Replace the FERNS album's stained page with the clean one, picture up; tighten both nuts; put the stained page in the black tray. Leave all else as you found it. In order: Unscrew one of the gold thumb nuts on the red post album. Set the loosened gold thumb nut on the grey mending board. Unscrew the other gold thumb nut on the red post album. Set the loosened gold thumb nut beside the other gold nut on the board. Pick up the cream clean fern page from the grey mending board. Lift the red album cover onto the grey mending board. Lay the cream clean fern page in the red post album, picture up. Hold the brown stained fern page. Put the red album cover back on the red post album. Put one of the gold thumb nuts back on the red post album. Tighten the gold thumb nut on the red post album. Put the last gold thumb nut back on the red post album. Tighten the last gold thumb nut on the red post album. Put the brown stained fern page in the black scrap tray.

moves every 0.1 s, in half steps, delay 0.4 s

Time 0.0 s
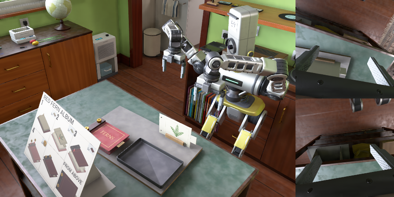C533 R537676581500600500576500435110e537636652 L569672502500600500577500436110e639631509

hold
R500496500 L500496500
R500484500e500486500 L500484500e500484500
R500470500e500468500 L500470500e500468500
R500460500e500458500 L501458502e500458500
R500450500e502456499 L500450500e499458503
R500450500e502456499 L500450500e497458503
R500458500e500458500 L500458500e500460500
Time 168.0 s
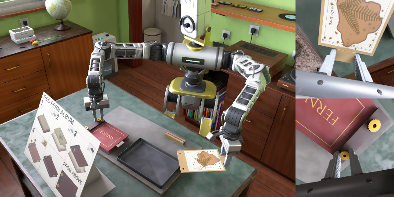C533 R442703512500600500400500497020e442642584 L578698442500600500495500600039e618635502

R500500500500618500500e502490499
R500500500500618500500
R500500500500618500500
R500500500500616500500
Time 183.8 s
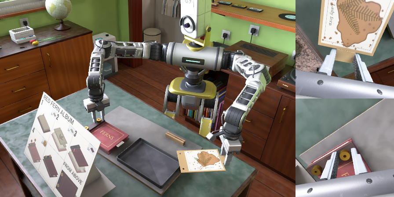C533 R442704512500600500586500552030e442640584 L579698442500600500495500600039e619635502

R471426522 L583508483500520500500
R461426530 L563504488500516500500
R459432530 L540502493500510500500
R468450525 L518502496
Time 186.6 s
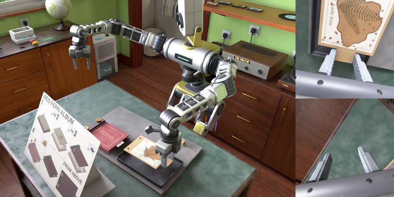C533 R409677600500600500600500502060e453635656 L518700441500600500564500577039e575637484

hold
hold
L508510498
L514520498500498500500
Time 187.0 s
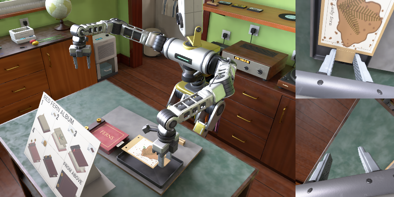C533 R409677600500600500600500503060e453635656 L518700441500600500564500577039e576637484

L510534499
L504540501
L500536500
L500526500
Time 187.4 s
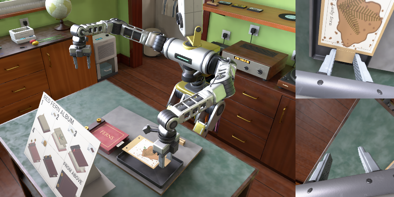C533 R409677600500600500600500503060e453635656 L520702441500600500564500577039e577638483

L500516500
L500512500
hold
L500502500500500500521
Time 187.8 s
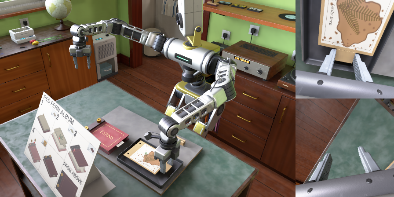C533 R409677600500600500600500503060e453635656 L520710441500600500563500577039e577641483

hold
hold
hold
hold
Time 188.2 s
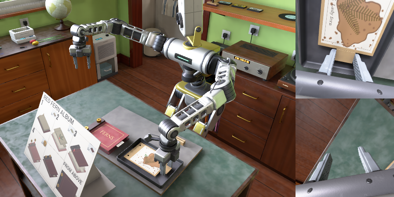C533 R409677600500600500600500503060e453635656 L520711441500600500563500577039e577642483

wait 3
L500490500
L500476500
L503458503
L510444505
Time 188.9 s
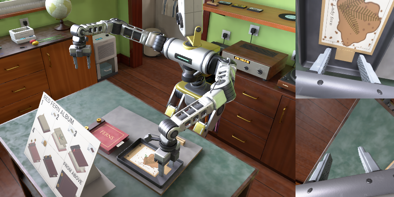C533 R409677600500600500600500503060e453635656 L520711441500600500563500577060e577642483

L528432514
L544426524
L555422528
L558426529e571456506
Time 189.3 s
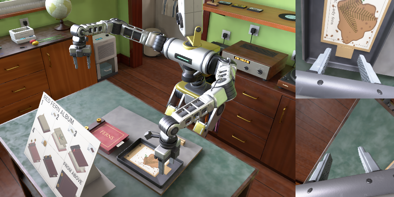C533 R409677600500600500600500503060e453635656 L521705441500600500563500577060e580638483

L546444525e555468507
L529464518e533482506
L513484508
L504496501
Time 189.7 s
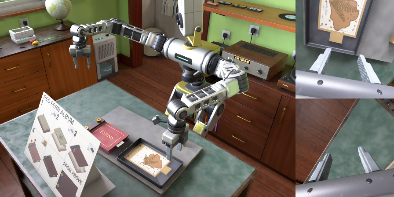C533 R409677600500600500600500503060e453635656 L531688447500600499563501577060e595628483

hold
hold
hold
hold
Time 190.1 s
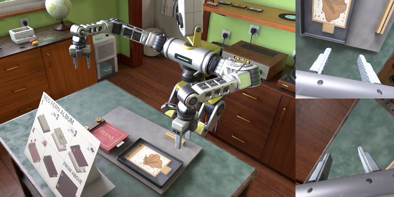C533 R409677600500600500600500503060e453635656 L536681450500600500563500577060e600625484

hold
hold
hold
hold
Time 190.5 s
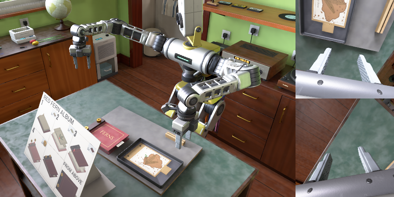C533 R409677600500600500600500503060e453635656 L536681450500600500563500577060e600625484

hold
hold
hold
hold
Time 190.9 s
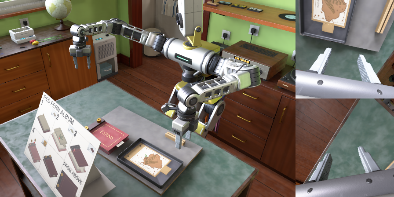C533 R409677600500600500600500503060e453635656 L536681450500600500563500577060e600625484

done
